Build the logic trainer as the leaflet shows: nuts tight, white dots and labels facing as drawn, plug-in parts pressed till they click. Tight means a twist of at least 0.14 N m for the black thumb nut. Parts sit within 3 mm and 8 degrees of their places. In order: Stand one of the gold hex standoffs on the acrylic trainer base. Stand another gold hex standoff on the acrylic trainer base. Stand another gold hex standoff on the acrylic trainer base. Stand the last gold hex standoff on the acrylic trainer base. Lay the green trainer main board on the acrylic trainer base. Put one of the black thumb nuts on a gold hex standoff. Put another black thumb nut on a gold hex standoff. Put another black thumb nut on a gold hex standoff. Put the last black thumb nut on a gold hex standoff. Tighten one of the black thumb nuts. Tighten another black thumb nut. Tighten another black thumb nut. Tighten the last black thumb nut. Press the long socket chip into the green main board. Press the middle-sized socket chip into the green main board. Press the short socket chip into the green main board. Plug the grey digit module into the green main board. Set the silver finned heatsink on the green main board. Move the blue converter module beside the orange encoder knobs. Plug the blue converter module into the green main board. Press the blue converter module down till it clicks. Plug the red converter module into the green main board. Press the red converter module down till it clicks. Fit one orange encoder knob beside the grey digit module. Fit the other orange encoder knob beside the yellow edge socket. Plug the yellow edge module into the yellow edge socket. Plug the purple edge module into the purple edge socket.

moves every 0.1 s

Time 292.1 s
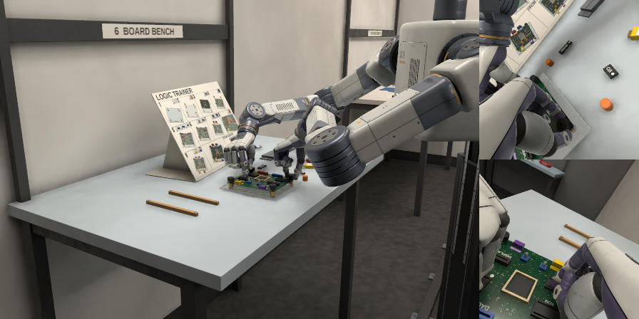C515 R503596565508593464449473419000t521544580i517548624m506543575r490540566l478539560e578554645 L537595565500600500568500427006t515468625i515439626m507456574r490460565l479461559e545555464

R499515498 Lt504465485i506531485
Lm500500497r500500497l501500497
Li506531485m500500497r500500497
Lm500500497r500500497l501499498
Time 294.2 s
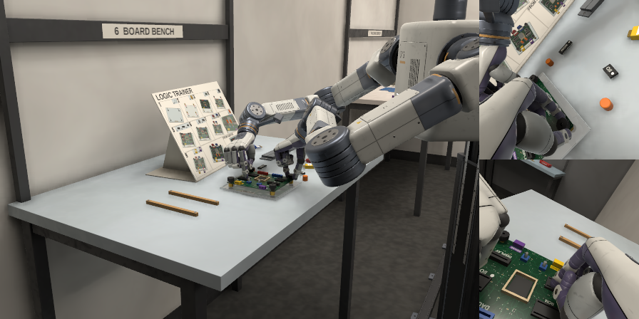C515 R503596565508593464449473419000t521544580i517548625m506543575r490540566l478539560e578554645 L537595565500600500568500427005t515467625i516439625m507455563r490457556l478458551e545555464

L497501500500506499500
L497501500500512499500
L496501500500515499500
L496501500500516500500
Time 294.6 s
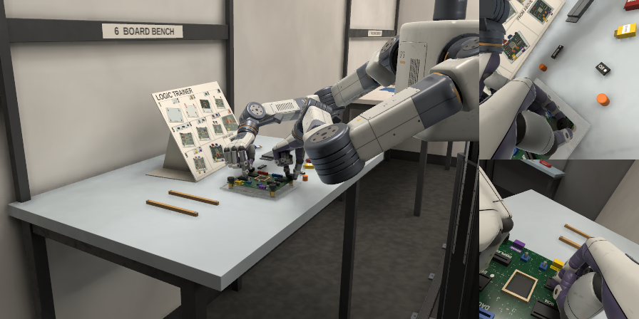C515 R503596565508593464449473419000t521544580i517548625m506543575r490540566l478539560e578554645 L537595565500600500556500417005t517467625i516439625m507455563r490457556l478458551e544553462

L496501500500516500500
L496501500501516499500
L497501500501515499500
L497501500500514499500
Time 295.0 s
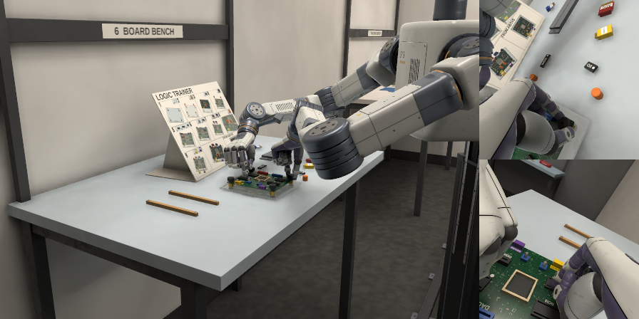C515 R503596565508593464449473419000t521544580i517548625m506543575r490540566l478539560e578554645 L536595565500600500536500407005t520467625i515439625m507455563r490457556l478458551e543549459

L497501501500512500500t498468485e495489499
L497501501500510499500
L498501500500509499500
L498502500500509499500
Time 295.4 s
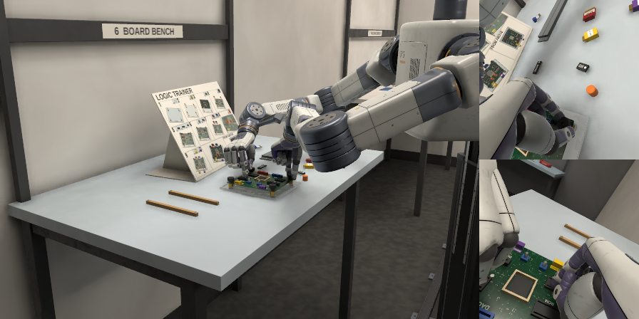C515 R503596565508593464449473419000t521544580i517548625m506543575r490540566l478539560e578553645 L536595565500600500523500403005t520466624i515439625m507455563r490457556l478458551e541546459

L498501501500509500500t496468485i506531484
L497501501500509500500
L497501501501510499500
L497501500501509499500
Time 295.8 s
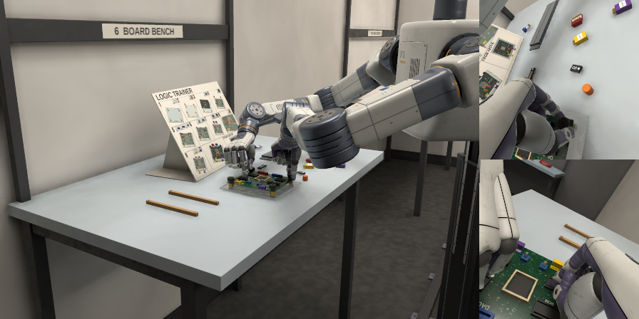C515 R503596565508593464449473419000t521544580i517548625m506543575r490540566l478539560e578553645 L536595565500600500510500400005t520467625i516440625m507455563r490457556l478458551e540544459

L498501500500507499500t495468485
L498501501500505500500
L498501501500504500500
L497501500500503499500
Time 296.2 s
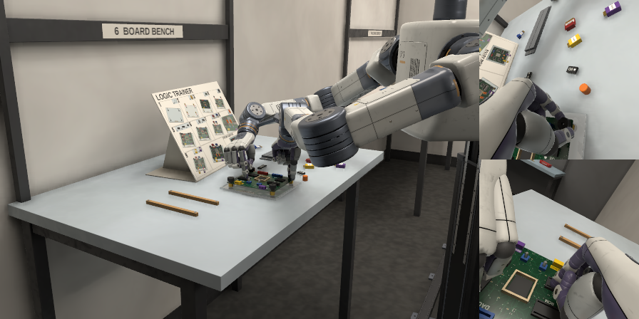C515 R503596565508593464449473419000t521544580i517548625m506543575r490540566l478539560e578553645 L536595565499600500503500400005t519467625i516440625m507455563r490457556l478458551e540544459

L497501500500503499500
L497501500500503500500
L497501500500503500500t495468485i506532484
L497501500500504499500
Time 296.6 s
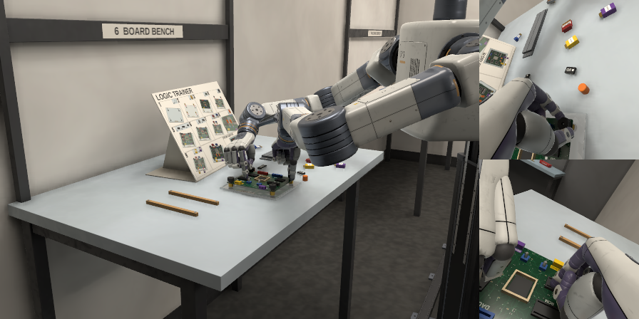C515 R503596565508593464449473419000t521544580i517548625m506543575r490540566l478539560e578553645 L536595565500600500499500400005t519467625i516440625m507455563r490457556l478458551e540543459

L497501500500504499500
L497501500500503500500
L497501500500503500500t494468485
L497501500500504500500
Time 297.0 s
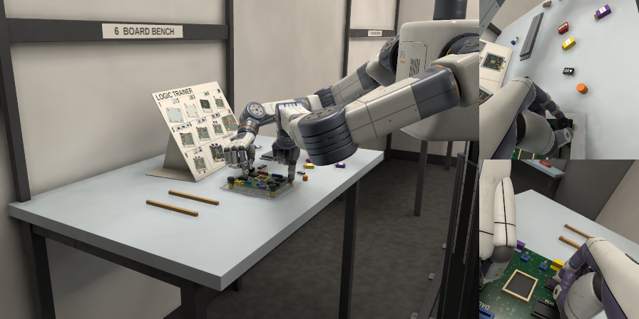C515 R503596565508593464449473419000t521544580i517548625m506543575r490540566l478539560e578553645 L536595565500600500495500400005t518467624i516440625m507455563r490457556l478458551e540543460

Ri493523503 L497501500500506499500
L497501500500508499500e498495503
L497501500500509499500
L497501501500510500500
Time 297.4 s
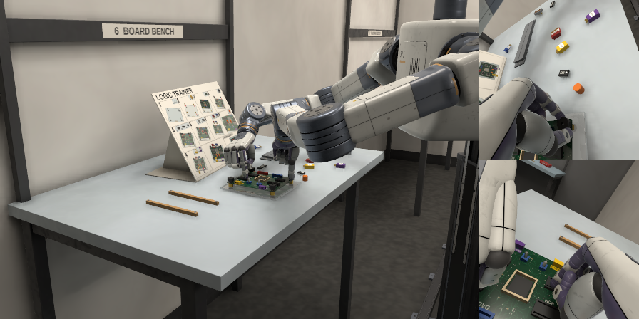C515 R503596565508593464449473419000t521544580i517548625m506543575r490540566l478539560e578553645 L536595565500600500484500401005t517467624i516439625m507455563r490457556l478458551e539542460

L497501501500510500500
L497501500500509500500
L497501500500507499500
L497501500500505499500
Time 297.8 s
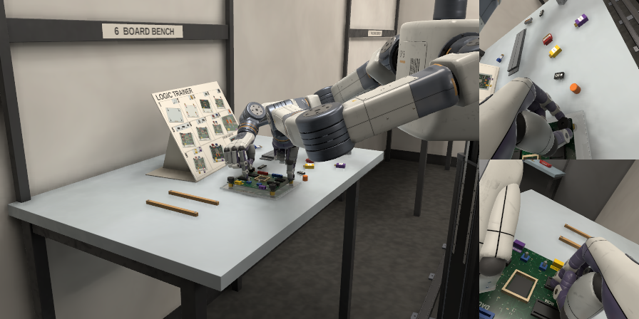C515 R503596565508593464449473419000t521544580i517548625m506543575r490540566l478539560e578553645 L536595566500600500474500403004t512466624i516440625m507455563r490457556l478458551e539542462

L498501500500504499500
Ri493522503 L500501499500504499500t511474488i505527486
L498501498500503500500t510490497i502511494
Ri494518502 L497503498500504500500t509495499i501505498
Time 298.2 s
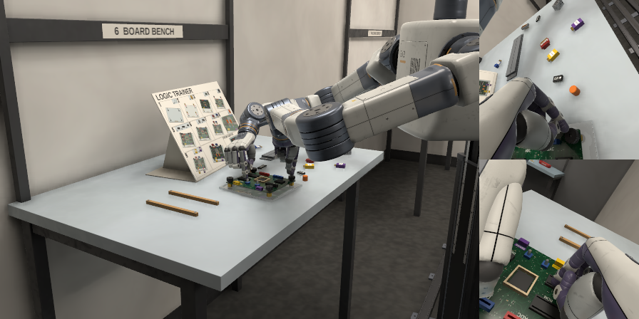C515 R503596565508593464449472419000t521544580i516552626m506543575r490540566l478539560e578553645 L537594566499600501469501405000t509446617i519461617m507455563r490457556l478458551e539542463

Ri494517502 L497504498499504499500t508493497
Ri494516502 Lt506512507i497481508m499502511r501503510l501503509
Ri494515502 Lt506513508
L497502500t506511506r500502508
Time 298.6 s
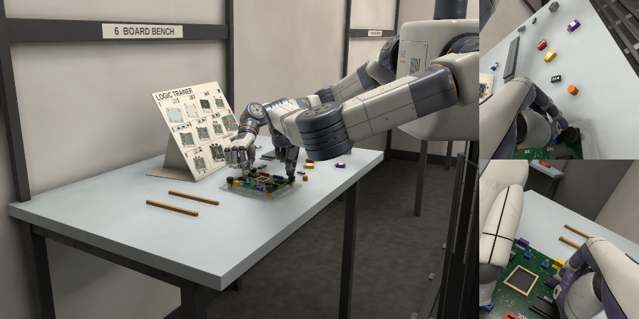C515 R503596565508593464448472419000t521544580i517551626m506543575r490540566l478539560e578553645 L536595566500600500466500406000t508450620i518453622m506457572r490460565l479461559e539542464

Ri495514502 Lt507509504i498490504
Ri495514502 Lt507502500i500499501m500500499r500500499l500499499
Ri495513502 Lt507501500m500500497r500499498l500500498
Ri495512502 Lt507500500i501499501r500500497l501500497
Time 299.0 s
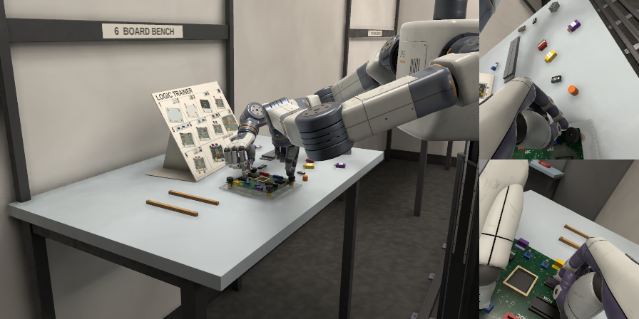C515 R503596565508593463448472419000t521544580i517551625m506543575r490540566l478539560e578554645 L536594566500600500466500406000t508450620i519455622m506457572r490459564l478461558e539542464

L497501500t506501501m500500497r500500497l501500497
Ri495512502 L497497500t505512504i499489505m501500500r500500499l501500500
Ri496511502 L497492500t504508504i499492505m500500504r500500504l500500503
L497489500i500493504r500500504
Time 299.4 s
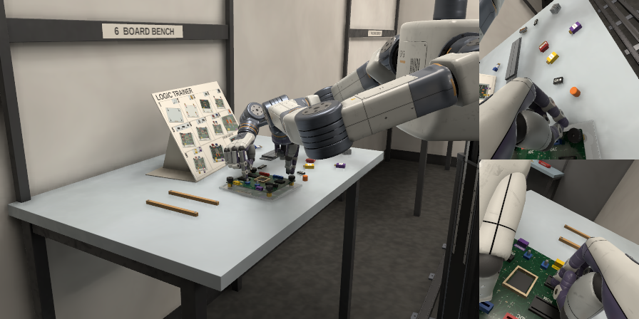C515 R503596564508593463448472419000t521544580i517550625m506543575r490540566l478539560e578554645 L536592566500600500466500406000t509456622i518449626m506457573r490460565l479461559e539541464

Ri496510502 L497489500t504509502i500494502r500500502
L497492500t502520501i499482501r500500501
Ri496509502 Lt501518500i498484500
Ri496510502 Lt501512500i498486499
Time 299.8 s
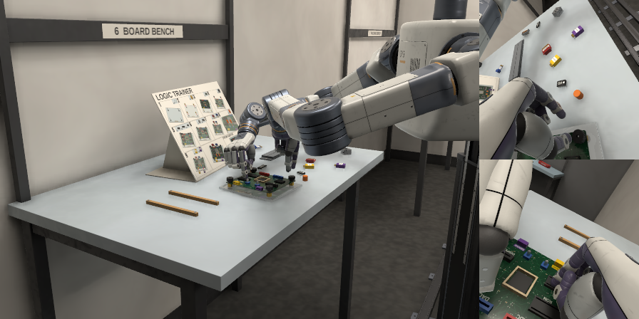C515 R503596564508593463448472419000t521544580i517550625m506543575r490540566l478539560e578554645 L536589566500600500466500406015t513474624i517433627m506457574r490460566l479461560e538539463

Lt501504500i498495499
Ri496509502 Li499499500
Lt501500501
hold
Ri496508502 Li499500499
hold
Ri497508502 Li499500500
Ri497505501
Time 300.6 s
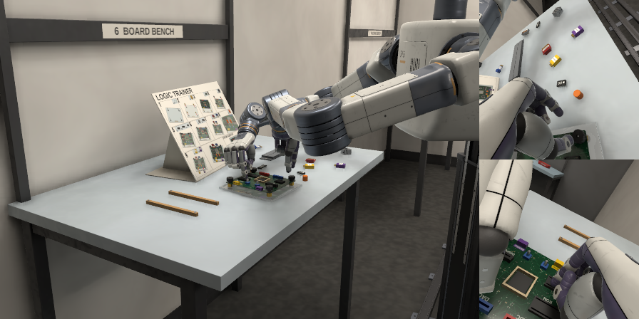C515 R503596564507593463448472419000t521544580i517550625m506543575r490540566l478539560e578554645 L536589566500600500466500406018t514476624i515431626m506457575r490460566l479461560e538539463

L498502500500498500500t501499500
Ri497506501 L498502498500491500500
L497503497500483500500
L497504496500480499500
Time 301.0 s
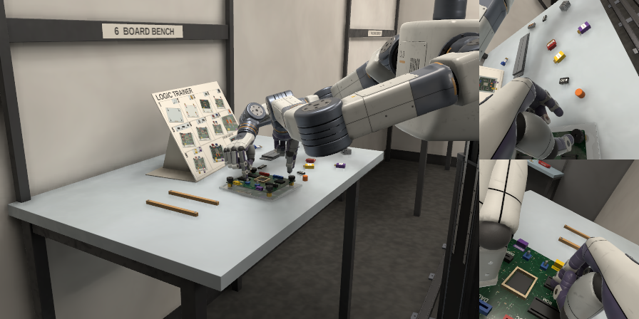C515 R502596564508593463448472419000t521544580i517548625m506543575r490540566l478539560e578554645 L536589565500600500478500402017t515475624i515430626m506457574r490460566l479461560e538539461

Ri497508502 L498504496500480499500
L498504496500479500500
L498503496500479500500
L498503496500480500500
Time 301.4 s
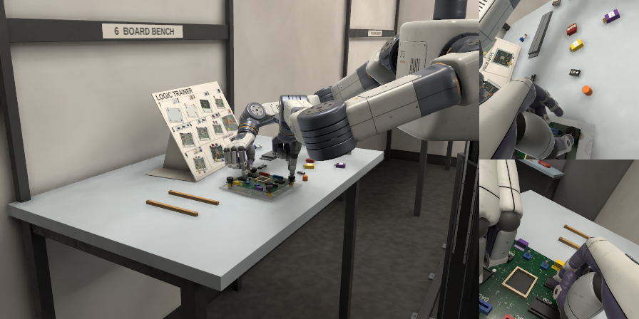C515 R502596564508593463448472419000t521544580i517549625m506543575r490540566l478539560e578554645 L537590563500600500506500400017t515475624i515430626m506457574r490460566l479461560e539540457

L497504495500480500500
Ri497506501 L497505496500480500500
L498507497500481499500e504509499
L498512498500488499500
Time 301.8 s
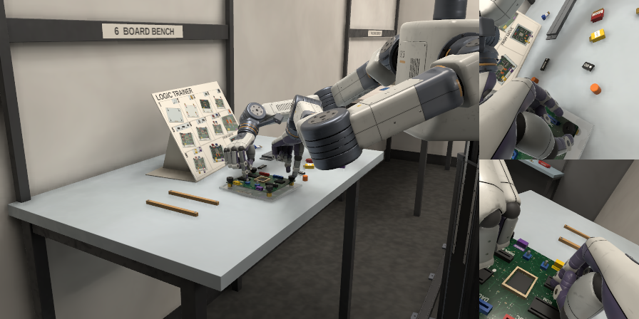C515 R502596564508593463448472419000t521544580i517548625m506543575r490540566l478539560e578554645 L536591561500600501534501406017t515475624i515430626m506457574r490460566l479461560e541544455

L498515499499495500500
L498511500
Ri497508502 L498504501500500500500
L498502501
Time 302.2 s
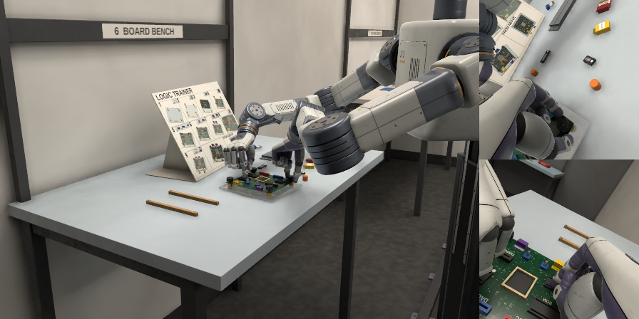C515 R502596564508593463448472419000t521544580i517548625m506543575r490540566l478539560e578554644 L536595561500600500538500407017t515475624i515430626m506457574r490460566l479461560e542546455

Lt500495500i500508500
Ri497507502
Ri497506501 Lt500495500i500509500
Lt500496500i501509500
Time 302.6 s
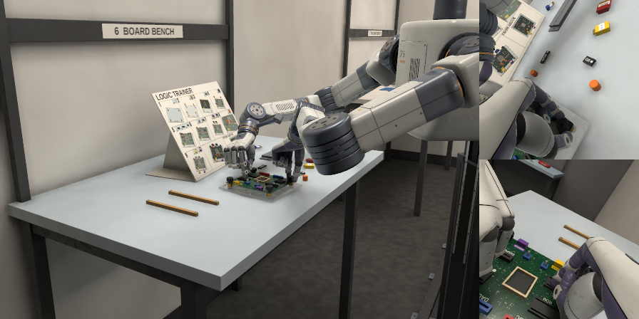C515 R502596564508593463448472419000t521544580i517549625m506543575r490540566l478539560e578554645 L537595561500600501538501407009t515471624i515437627m506457574r490460566l479461560e542546455

Ri497507502 Lt500496500i501509499
Ri496510502 Lt501493498i502512496m500500499r500500499l500500499
Ri498504501 Lt502481493i504524490m500500497r500500497l500500498
Lt504470487i507533483l501500497
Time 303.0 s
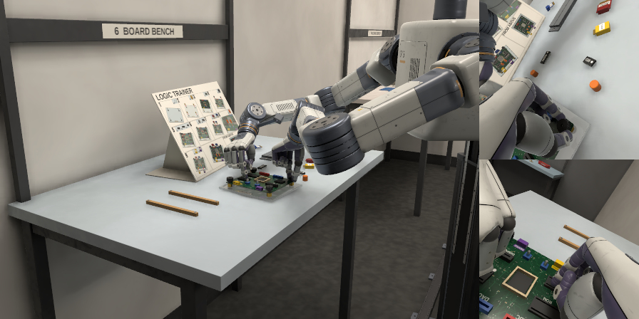C515 R503596564507593463448472419000t521544580i517550625m506543575r490540566l478539560e578554645 L536595561500600501538501407006t515469624i515441626m506456573r490460564l479461558e542546455

Ri498503501 Lt504469486i507534482m500500497r500500497
Ri498503501 Lt503468486i507535482m500500497r500500497l501499497
Ri497508502 Lm500500497r500500497
Ri497506502 Lm500500497r500500497l500500498
Lm500500497r500500497l500500498
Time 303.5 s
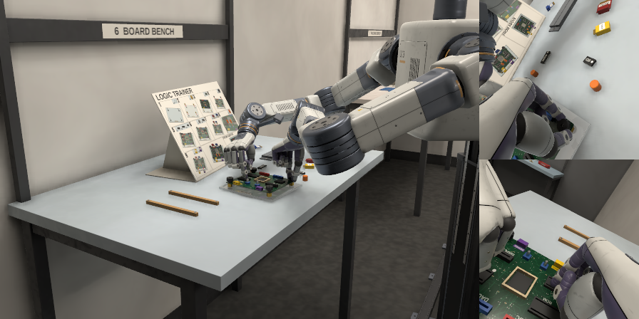C515 R502596564507593463448472419000t521544580i517549625m506543575r490540566l478539560e578554645 L536595561500600501538501407005t515469624i516441626m506456569r490460560l479460555e542546455

Ri498505501
Ri498502500 Lm500500497r500499498l500499498
hold
Ri498504501 Lm500500497r499499498l500499498
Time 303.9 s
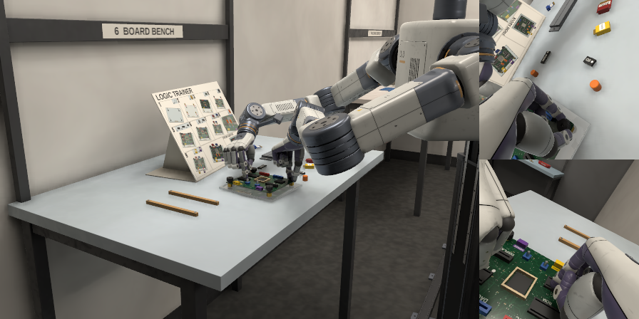C515 R502596564508593463448472419000t521544580i517547624m506543575r490540566l478539560e578554644 L536595561500600501538501407005t516468624i516441626m506456565r491459558l479459552e542546455

hold
Ri498505501
Lm500499499r500498499l500499499
Ri498505501
Ri498506502
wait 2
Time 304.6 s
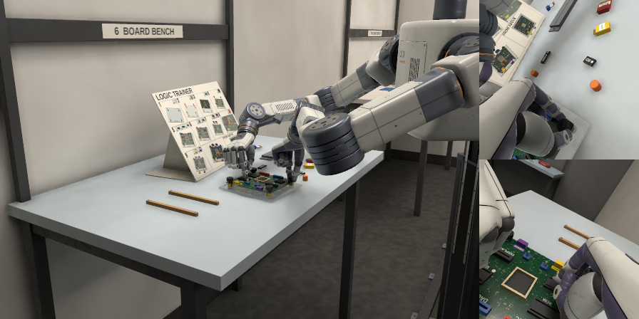C515 R502596564508593463448472419000t521544580i517548625m506543575r490540566l478539560e578554644 L536595561500600501538501407006t516469624i516441626m506455563r490457556l478458551e542546455

Ri498505501
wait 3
Ri498506502
hold
hold
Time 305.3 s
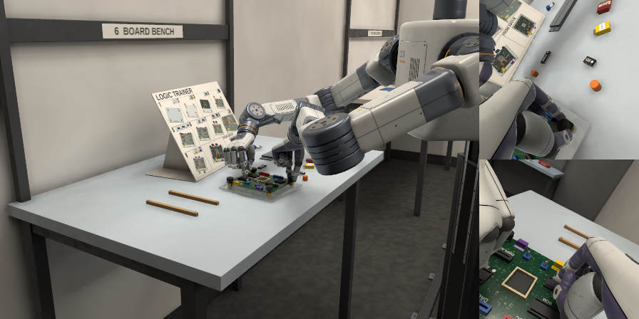C515 R502596564508593463448472419000t521544580i517548625m506543575r490540566l478539560e578554644 L536595561500600501538501407006t515469624i516441626m506455563r490457556l478458551e542546455

L498502500500505499500
L497501500500511499500
L497501500500515500500
Ri498505501 L497501500500516500500
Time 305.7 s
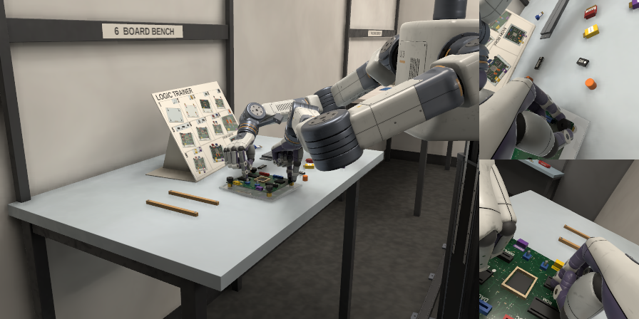C515 R502596564508593463448472419000t521544580i517548625m506543575r490540566l478539560e578554645 L536595561500600501523501403006t517469624i516441626m506455563r490457556l478458551e541544454

L497501500500517500500
L497501500500516499500
L497501500499515499500
Ri498506502 L498501500499513500500t497469486
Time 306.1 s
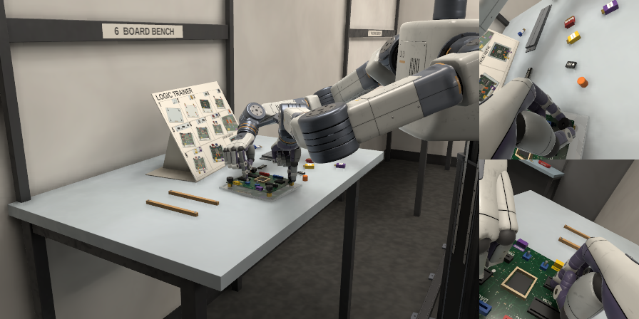C515 R502596564508593463448472419000t521544580i517548624m506543575r490540566l478539560e578554644 L536595561500600500502500400005t522468624i515441626m506455563r490457556l478458551e539540455

L498501500500509500500
L499501500500506499500t494470487
L498501500500504499500
Ri498504501 L496501500500503500500
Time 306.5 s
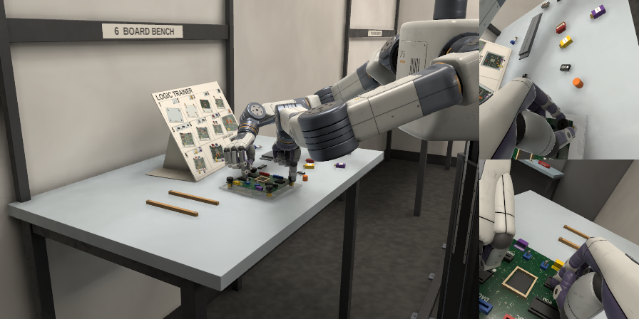C515 R502596564507593463448472419000t521544580i517549625m506543575r490540566l478539560e578554645 L536595561500600501494501400005t521468624i515441626m506455563r490457556l478458551e539540456

Ri498503501 L496501500500503500500
L497501500500504500500t494470487i507536481
L497501500500506500500e498495503
L496501500500507500500
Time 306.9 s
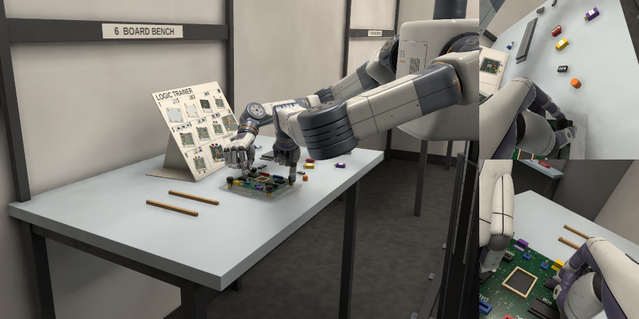C515 R502596564508593463448472419000t521544580i517549625m506543575r490540566l478539560e578554645 L536595561500600501488501401005t521468624i516441626m506455563r490457556l478458551e539539456

Ri498503501 L496501500499507500500t493470487
L497501500499505499500
L497501500500504499500
Ri499503501 L497501500500503500500
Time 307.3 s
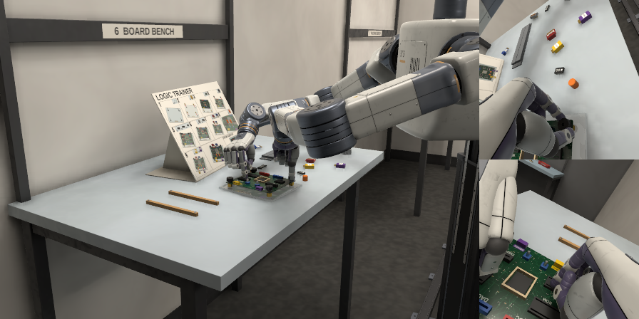C515 R502596564507593463448472419000t521544580i517549625m506543575r490540566l478539560e578554645 L536595561500600501481501402006t520468624i515441626m506455563r490457556l478458551e539539457

Ri499502501 L497501500500503500500t493469487
L497501500499504500500
L497501500499506499500
Ri499501500 L498501500500508499500t492469486
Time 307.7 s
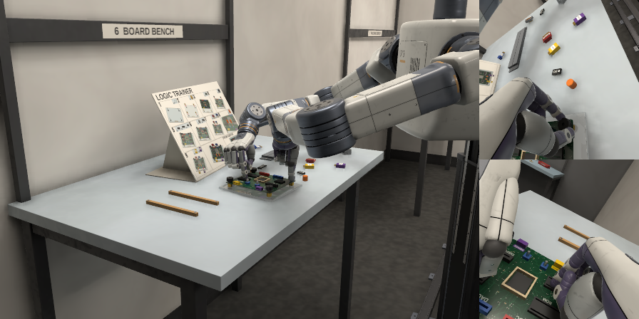C515 R502596564507593463448472419000t521544580i517549625m506543575r490540566l478539560e578554645 L536595561500600500475500403005t520468624i515441626m506455563r490457556l478458551e538539458

Ri499502501 L498501500500507500500
L498501500500505500500
L498501500500504500500
Ri499502500 L498501500500504499500t491470486i507537480
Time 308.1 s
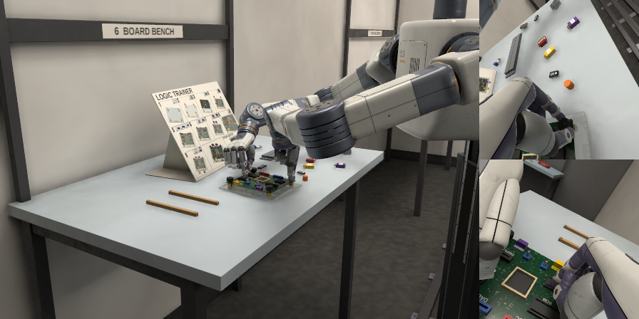C515 R502596564508593463448472419000t521544580i517548625m506543575r490540566l478539560e578554644 L536595561500600501469501405005t520468624i515441626m506455563r490457556l478458551e539539458

hold
L498501500499503500500
L497501500499504500500
L497501500499504500500
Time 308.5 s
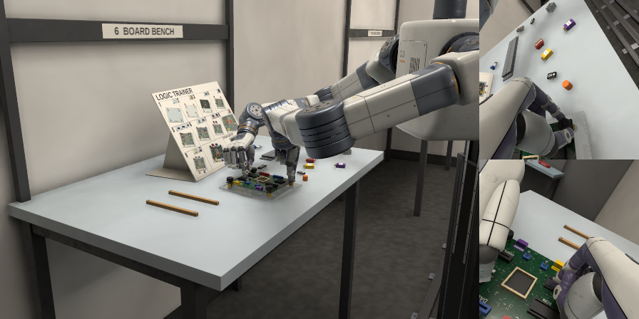C515 R502596564508593463448472419000t521544580i517547624m506543575r490540566l478539560e578554644 L536595561500600501465501406005t519468624i515441626m506455563r490457556l478458551e538540459

L497501500500504500500t491470486
L498501500500504500500
hold
L497501500500504499500
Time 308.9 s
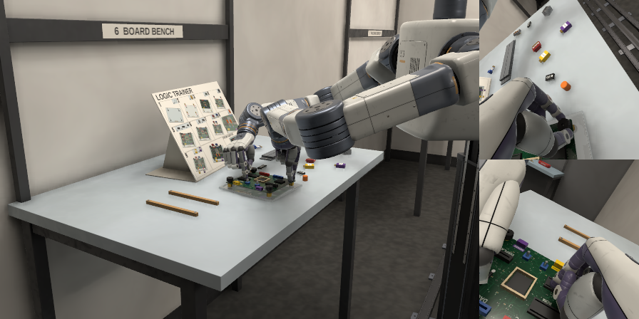C515 R502596564508593463448472419000t521544580i517547624m506543575r490540566l478539560e577554644 L536595561500600501461501408006t517468624i515441626m506455563r490457556l478458551e539540460

L498501501500500500500
Ri498504501
hold
hold
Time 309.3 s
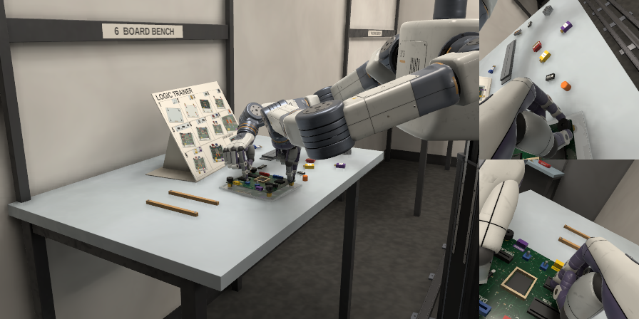C515 R502596564508593463448472419000t521544580i517547624m506543575r490540566l478539560e577554644 L536595561500600501462501408006t515468624i516441626m506455563r490457556l478458551e539540460

Ri498506502
Lt495474489i506532484
Lt497489496i502514495
Ri498504501 Lt500501500i500499500
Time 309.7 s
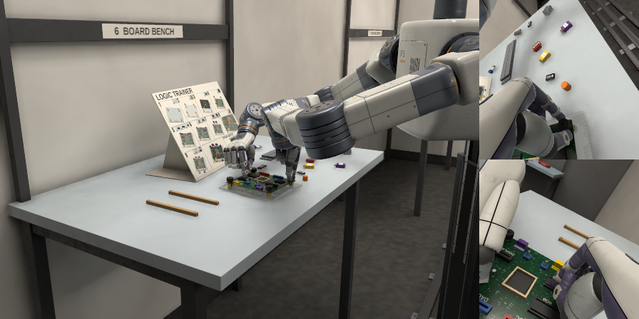C515 R502596564508593463448472419000t521544580i517549625m506543575r490540566l478539560e578553644 L536595561500600501462501408007t515470624i515441626m506455563r490457556l478458551e539540460

Lt500502500i500497500
Lt500504500i500496500
Lt499508500i499490499m500502503r500500503l500502503
Lt499506500i499492499m500501504r500501504l500501503
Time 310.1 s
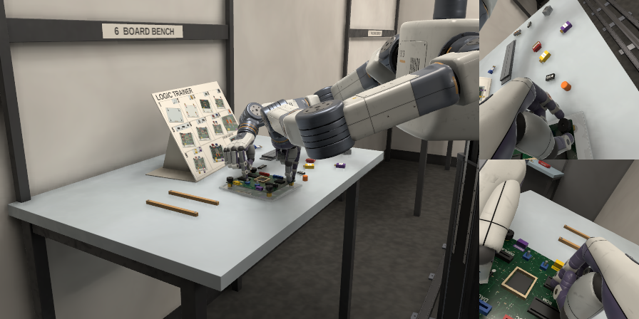C515 R502596564508593463448472419000t521544580i517548625m506543575r490540566l478539560e578553644 L536595561500600501461501408016t515476624i515433626m506456565r490457557l478459552e539540460

Lt500501500i500496499m500501508r500502507l501502506
Ri499504501 Lt500498500i500501500l501501503
Li500502500m500499504r500499503
Lm500500502r500500502l500500502
Lt500499500m500500502r500500502
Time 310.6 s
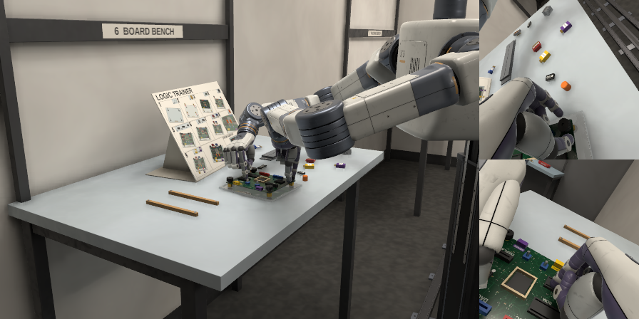C515 R502596564508593463448472419000t521544580i517548624m506543575r490540566l478539560e578554644 L536595561500600501461501408016t515475624i515432626m506457572r490459564l478460557e539540460

Lm500500502r500501503
Lm500500502r500501501l500500502
Lr500501501
Ri498505501
L498502501
Ri498506501
Ri498507501
hold
Ri498508502
hold
Ri498508502 L498497500t500501500i500499500
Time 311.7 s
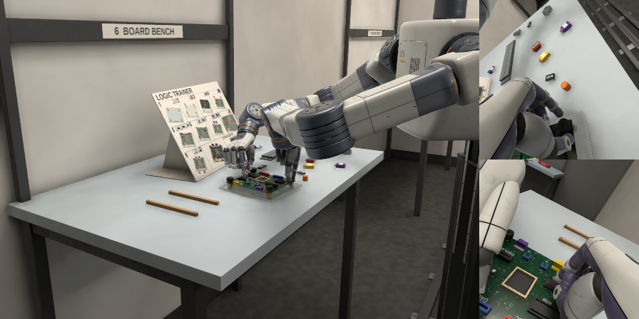C515 R502596564508593463448472419000t521544580i517548625m506543575r490540566l478539560e578554644 L536595561500600501461501408015t515474624i515432626m506457574r490460566l478461559e539540460

Ri498508502 L497488500500498499500
Ri498509502 L495481497500494499500
L490480490500488500500
L485485484499483500500
